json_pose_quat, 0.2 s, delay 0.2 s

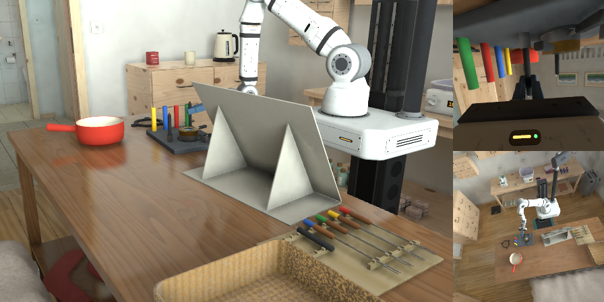R 394 -425 106, 92 -31 -25, 32 95 0, 11. Base. Camera 1126 914 449, -53 -79 -31, -83 55 1
{"arm": {"position": [0.394, -0.425, 0.106], "rotation": [0.604, 0.129, 0.780, -0.099], "gripper": 0.011}, "base": [0.000, 0.000, 0.000]}

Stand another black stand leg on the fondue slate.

{"arm": {"position": [0.394, -0.425, 0.092], "gripper": 0.000}}
